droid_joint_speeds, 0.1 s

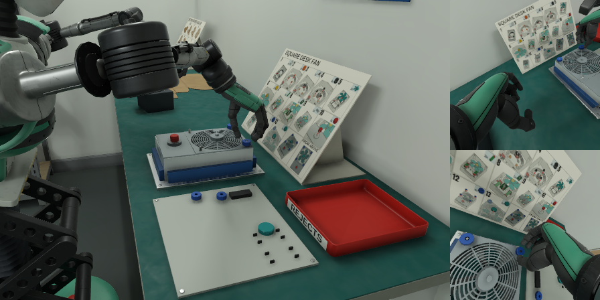R joints 121 31 -107 99 67 -77 88, 601 -85 100, 0 0 -100, 96 -29 0, 24, tips 15 27 124, 21 67 126, 4 66 125, -12 67 122, -28 69 110. L joints 110 89 -81 129 91 -63 42, 465 244 170, -3 -30 -95, -100 10 0, 31, tips 16 -15 107, 16 -78 107, 6 -43 74, -10 -40 66, -22 -39 59. Torso joints 164. Base. Camera 288 -856 433, 29 86 -42, 95 -31 2

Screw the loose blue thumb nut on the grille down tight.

[-0.01, 0.01, -0.01, 0.01, -0.01, 0.01, 0.00, 0.77, -0.001, 0.028, -0.001, 0.000, -0.039, 0.001, 0.000, -0.024, 0.000, 0.000, -0.031, 0.000, 0.000, -0.030, 0.000, 0.00, 0.00, 0.00, 0.00, 0.00, 0.00, 0.00, 0.68, 0.000, 0.000, 0.000, 0.000, 0.000, 0.000, 0.000, 0.000, 0.000, 0.000, 0.000, 0.000, 0.000, 0.000, 0.000, 0.000, 0.000, 0.000, 0.00]
